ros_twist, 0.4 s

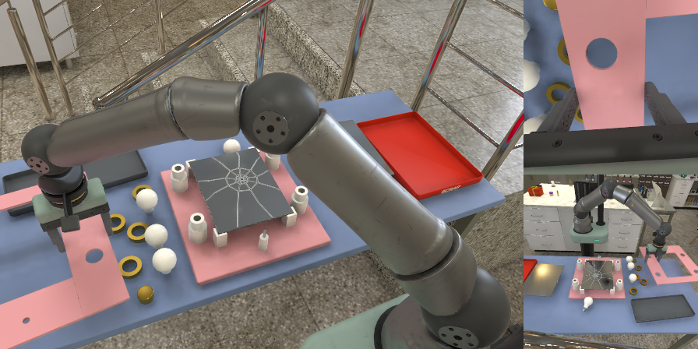R 461 486 968, -1 -1 -100, -8 100 0, 76. Base. Camera -72 414 1626, 62 -34 -71, -41 -91 8

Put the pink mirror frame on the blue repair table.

twist: {linear: {x: -0.003, y: 0.047, z: -0.120}, angular: {x: 0.00, y: 0.00, z: 0.01}}
gripper: {position: 0.066}
cmd_vel: {linear: {x: 0.000, y: 0.000}, angular: {z: 0.000}}
